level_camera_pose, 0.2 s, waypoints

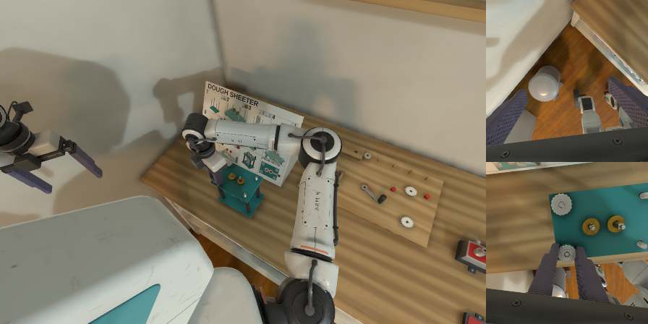R -163 715 404, 0 100 0, 68 0 -73, 26. L -523 542 322, 0 100 0, 95 0 30, 128. Base. Camera 890, -8 84 54, 100 10 0
R459679351500600500568500427026 L369636331500600500595500530128 B500500500

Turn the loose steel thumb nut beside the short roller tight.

R459679351500600500528500404000
